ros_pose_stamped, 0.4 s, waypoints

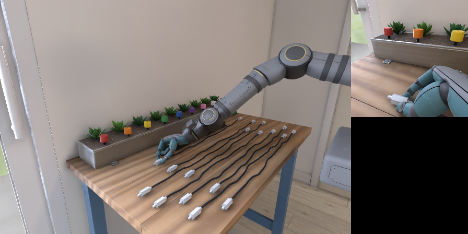R 589 352 10, -3 71 -71, 100 2 -3, 2, tips 13 28 104, 14 48 105, 5 37 56. Base. Camera 128 773 354, 65 -70 -30, -73 -68 -1
pose: {position: {x: 0.5887, y: 0.3517, z: 0.0104}, orientation: {x: -0.651, y: -0.656, z: -0.258, w: 0.282}}
gripper: {position: 0.0019}
thumb: {thumb_x: 0.0132, thumb_y: 0.0280, thumb_z: 0.1038}
index: {index_x: 0.0137, index_y: 0.0481, index_z: 0.1048}
middle: {middle_x: 0.0055, middle_y: 0.0369, middle_z: 0.0564}
base: {forward: 0.0000, left: 0.0000, turn_left: 0.000}

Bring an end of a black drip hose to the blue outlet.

pose: {position: {x: 0.5884, y: 0.3521, z: 0.0463}, orientation: {x: -0.641, y: -0.679, z: -0.235, w: 0.269}}
gripper: {position: 0.0000}
thumb: {thumb_x: 0.0155, thumb_y: 0.0495, thumb_z: 0.0948}
index: {index_x: 0.0177, index_y: 0.0271, index_z: 0.0948}
middle: {middle_x: 0.0055, middle_y: 0.0370, middle_z: 0.0536}
